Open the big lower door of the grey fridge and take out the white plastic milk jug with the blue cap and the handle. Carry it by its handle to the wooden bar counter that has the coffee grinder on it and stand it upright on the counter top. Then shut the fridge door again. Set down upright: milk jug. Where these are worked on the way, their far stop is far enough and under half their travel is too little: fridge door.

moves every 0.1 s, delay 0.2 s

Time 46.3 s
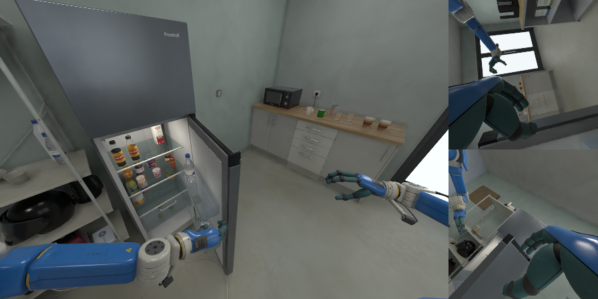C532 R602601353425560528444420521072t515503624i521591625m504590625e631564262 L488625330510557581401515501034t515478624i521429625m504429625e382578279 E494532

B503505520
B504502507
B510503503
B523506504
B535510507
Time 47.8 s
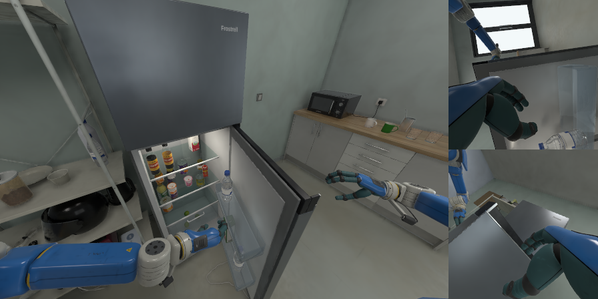C532 R602602352425560528444420521072t515503624i521591625m504590625e630564262 L488625330510557581401515501034t515478624i521429625m504429625e381578274 E494532

hold
hold
hold
hold
hold
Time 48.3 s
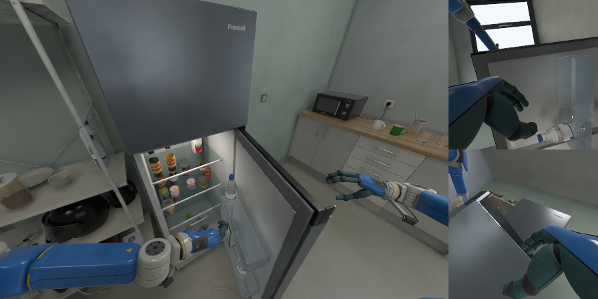C532 R602601352425560528444420521072t515503624i521591625m504590625e629564266 L488625330510557582401515502034t515478624i521429625m504429625e380579277 E494532

hold
hold
hold
hold
hold
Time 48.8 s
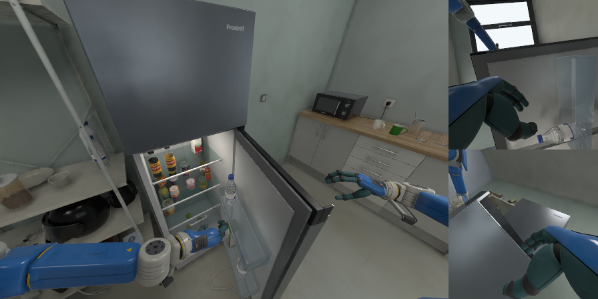C532 R601601353425560528444420521072t515503624i521591625m504590625e628564265 L487625331510557581401515501034t515478624i521429625m504429625e379578277 E494532

R489503495 L490502497500497500500t500504500i500496500m500496500
R478508493 L478506497500495499500t500516500i500484500m500484500
R468512489 L463510495500491499500t500523500i500477500m500478500
R462513486 L453512492501489499500
R460514484 L448514491501487499500m500490500
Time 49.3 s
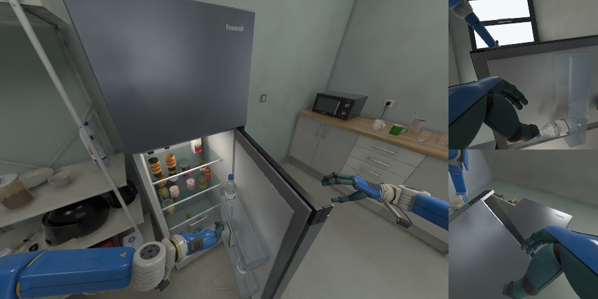C532 R596604351425560528444420521072t515503624i521591625m504590625e628564264 L482627330506557582401515497051t515486624i521420626m504420625e377579274 E494532

R462513486 L448514491501487499500e482498458
R469510489500501500500 L447515492500486499500e484494460
R476506492 L447515493500486499500e487493462
R481502493 L448516493500486499500e489493463
R482500493 L448516493501486499500e491492467
